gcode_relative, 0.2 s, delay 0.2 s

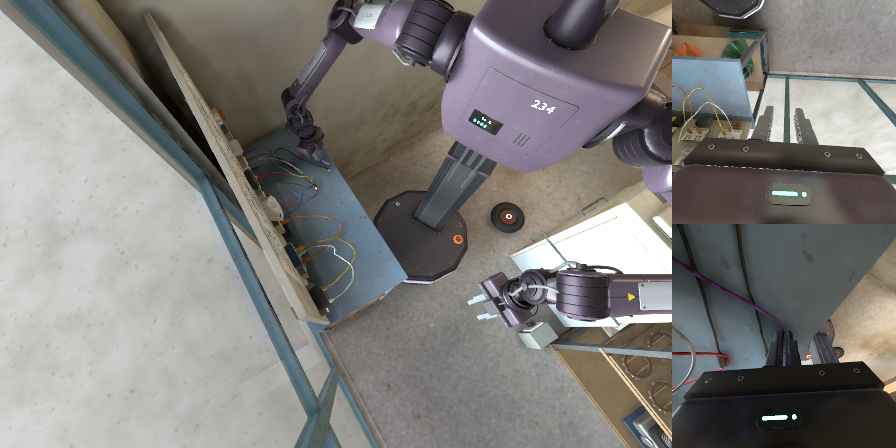R 157 -506 18, -1 20 -98, -100 -8 -1, 3. L 406 197 284, 26 -14 -96, 48 88 0, 30. Base. Camera 632 -44 1125, -24 -21 -95, -56 83 -4

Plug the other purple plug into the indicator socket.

T1 G91 G1 X-1.5 Y-5.2 Z-1.8 A0.1 B0.0 C-0.4 S0.4
